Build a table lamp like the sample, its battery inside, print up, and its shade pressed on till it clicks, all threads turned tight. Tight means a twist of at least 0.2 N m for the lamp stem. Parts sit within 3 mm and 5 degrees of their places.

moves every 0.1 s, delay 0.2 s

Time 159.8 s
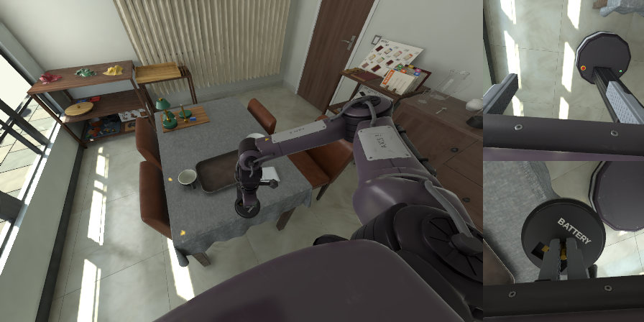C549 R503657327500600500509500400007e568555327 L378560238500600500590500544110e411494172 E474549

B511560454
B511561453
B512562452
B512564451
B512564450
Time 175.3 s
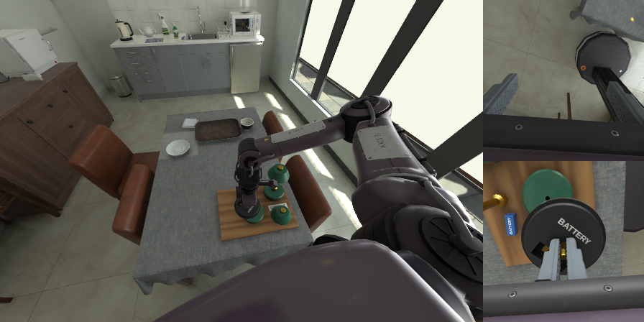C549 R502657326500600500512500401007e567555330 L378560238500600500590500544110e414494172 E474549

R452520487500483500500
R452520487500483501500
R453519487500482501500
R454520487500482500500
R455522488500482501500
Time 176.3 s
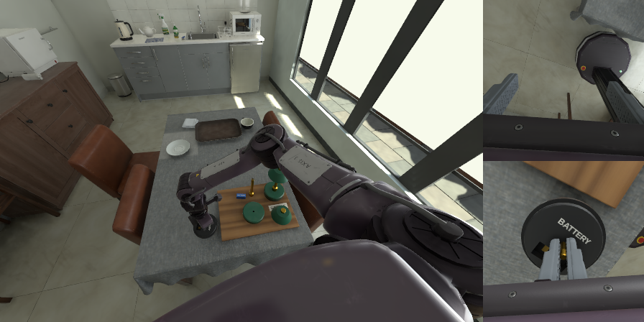C549 R456684315500600500566500425007e516573323 L378560238500600500590500544110e416494171 E474549

R503512501
R502507500
R501503499
hold
hold
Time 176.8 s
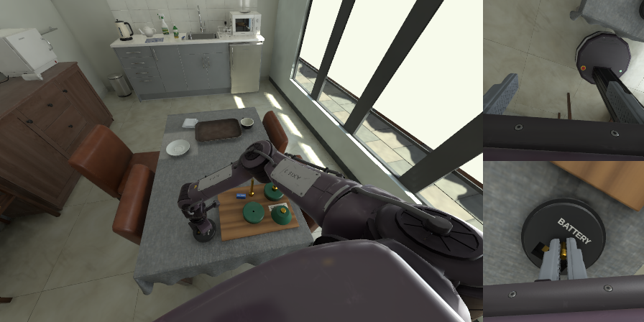C549 R453696314500600500567500426007e512580318 L378560238500600500590500544110e415494171 E474549

hold
R502501500500500500519
hold
hold
hold
hold
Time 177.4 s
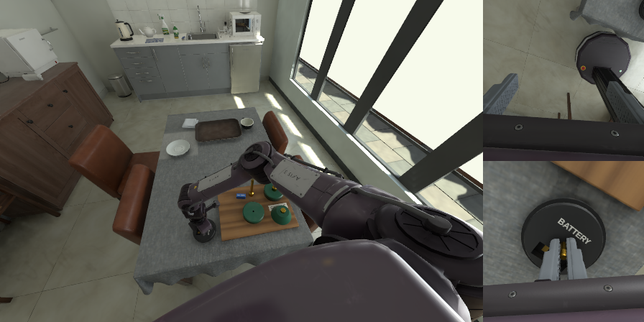C549 R453696315500600500567500426007e512580319 L378560238500600500590500544110e415494172 E474549

R502500499
R502497499
R502488499
R502478501500501500514
R506469506500503500500
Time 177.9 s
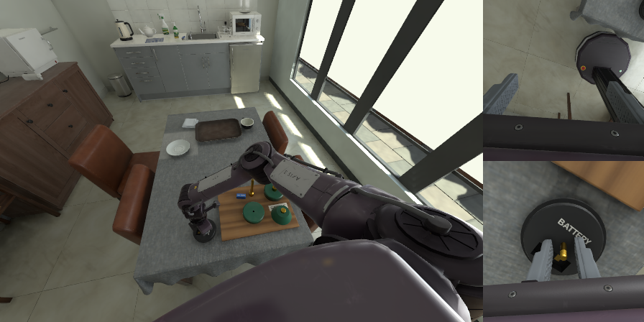C549 R453696315500600500567500426026e512580318 L378560238500600500590500544110e415494172 E474549

R513465513500506500500
R523476524500511500500
R531491533500516500500
R536498536500518500500
R535498537500518500500
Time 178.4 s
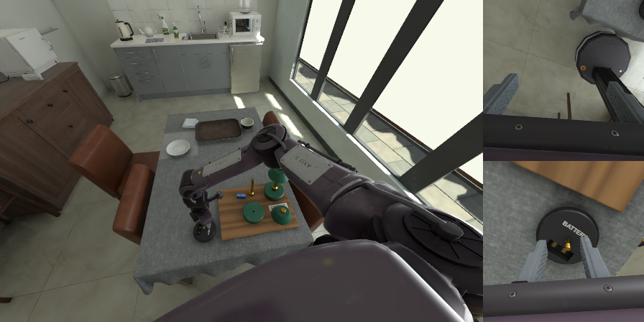C549 R459682321499600500560500420040e521571326 L378560238500600500590500544110e415494172 E474549

R534498537500518500500
R534498537500518500500
R535499536500519500500
R534502535500519500500
R530506532500518500500
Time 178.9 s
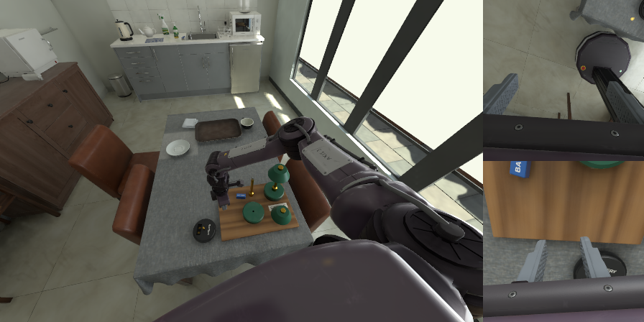C549 R479681343500600500525500403040e541569331 L378560238500600500590500544110e415494172 E474549

R525510526500515500500
R518512518500511499500
R511511510500507499500
R504505504501503500500
hold
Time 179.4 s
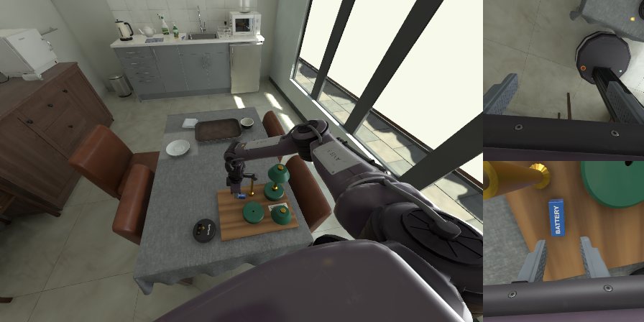C549 R492686357500600500497500400040e545573330 L378560238500600500590500544110e415494171 E474549

R501499499
hold
hold
hold
hold
R501500499
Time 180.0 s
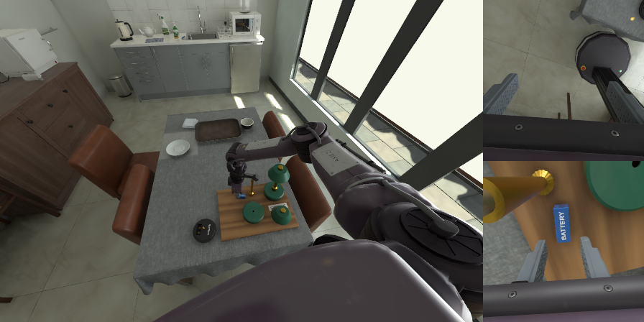C549 R492687358500600500496500400040e545573330 L378560238500600500590500544110e415494172 E474549

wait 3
R501505500
R501511499
R501513499
R501512499
R501511499
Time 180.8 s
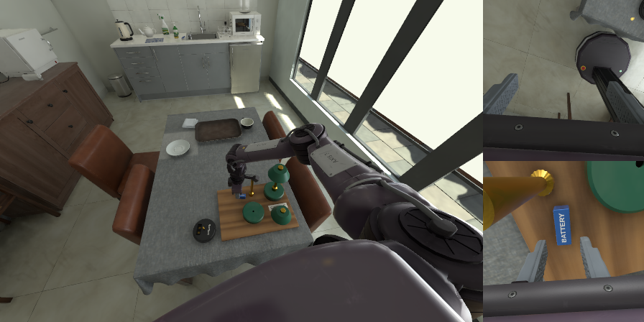C549 R492690358500600500496500400040e544574330 L378560238500600500590500544110e415494172 E474549

R501508499
R501504499
hold
hold
R501499500
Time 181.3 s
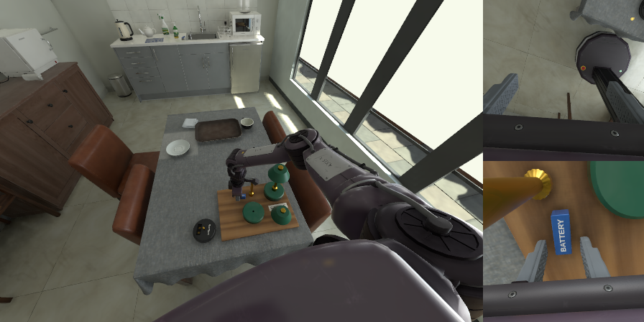C549 R492695358500600500496500400040e542578328 L378560238500600500590500544110e415494172 E474549

R501499500500500500460
hold
hold
hold
hold
hold
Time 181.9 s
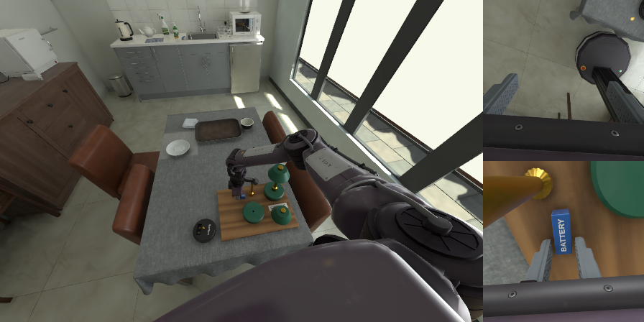C549 R492695358500600500496500400019e541578328 L378560238500600500590500544110e415494172 E474549

R501497499
R500488499
R498479497500503501500
R489478488499513500500
R478481479500523500500
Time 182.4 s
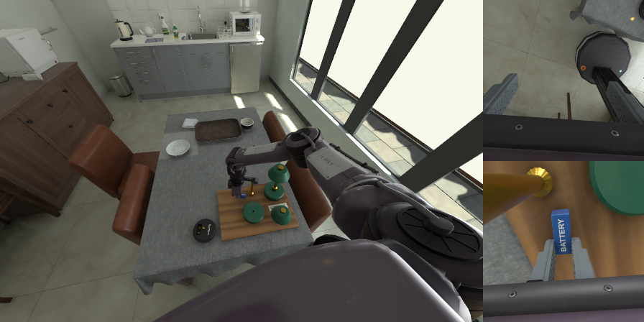C549 R492691358500600500494500400019e544575329 L378560238500600500590500544110e415494171 E474549

R468488471500530500500
R465493468500534500500
R464495467500535500500e476511494
R464496468500535500500
R464495468500535500500
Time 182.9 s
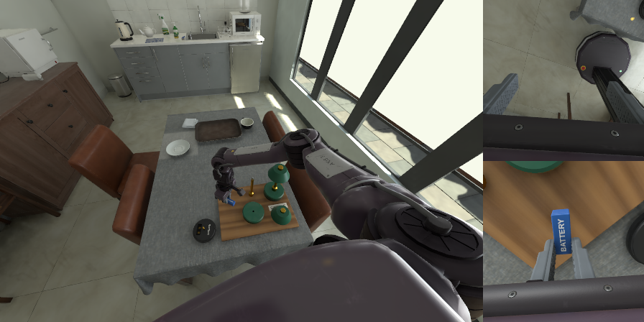C549 R477685345500600500447500415019e540577328 L378560238500600500590500544110e415494172 E474549

R465496468500535500500
R466496469500535500500
R469497471500535500500
R473498475500531500500
R478500480500526500500
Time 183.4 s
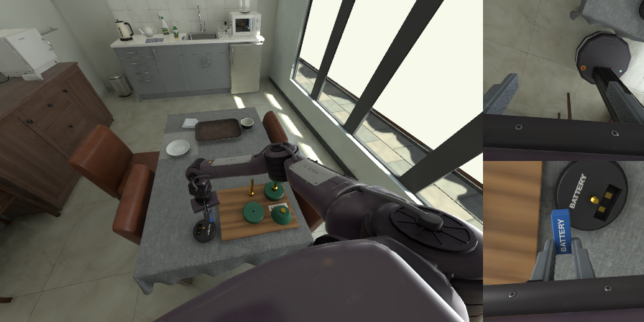C549 R457683328500600500406500466019e527584323 L378560238500600500590500544110e415494172 E474549

R484504485500518500500
R490506489500511501500
R495503494500505501500
hold
hold
